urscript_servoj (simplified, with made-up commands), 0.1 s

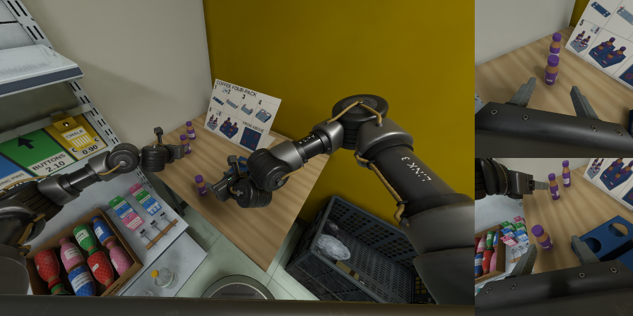R joints 91 6 -112 123 -41 -61 -35, 469 80 139, 60 55 -57, 66 -75 -3, 68. L joints 53 48 -62 110 -33 -60 -83, 655 282 127, 84 0 -54, -4 -100 -6, 68. Torso joints 773. Base. Head 1 47. Camera 130 2 619, 68 1 -73, 2 -100 0
right: servoj([1.5927, 0.1054, -1.9524, 2.1518, -0.7105, -1.0662, -0.6134])
right: rq_move(97)
left: servoj([0.9271, 0.8353, -1.0906, 1.9284, -0.5801, -1.0527, -1.4515])
left: rq_move(96)
set_torso([0.773])
set_base([0.000, 0.000, 0.0000])
set_head([0.0176, 0.8169])

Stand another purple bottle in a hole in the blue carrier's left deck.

right: servoj([1.6112, -0.0013, -1.9316, 2.0993, -0.7844, -1.0517, -0.5549])
left: servoj([0.9716, 0.7744, -1.0394, 1.8176, -0.6608, -1.0355, -1.3727])
set_base([0.000, 0.000, -0.0003])
